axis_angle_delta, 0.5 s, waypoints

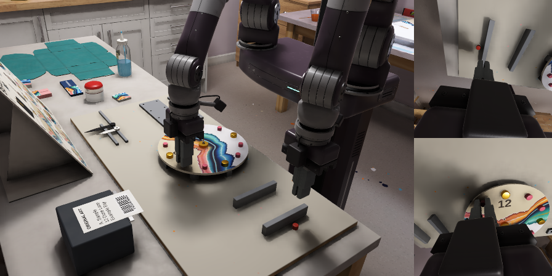R 479 51 57, 1 0 -100, -1 -100 0, 11. L 364 317 94, 1 0 -100, 0 -100 0, 3. Base. Camera 862 685 562, -50 -70 -51, -83 56 3

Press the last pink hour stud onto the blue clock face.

right position: -0.2 0.0 0.3; rotation: -0.35 0.93 -0.10 0.2; gripper: 0.7
left position: 0.1 0.0 0.0; gripper: 0.6
base: 0.0 0.0 0.0
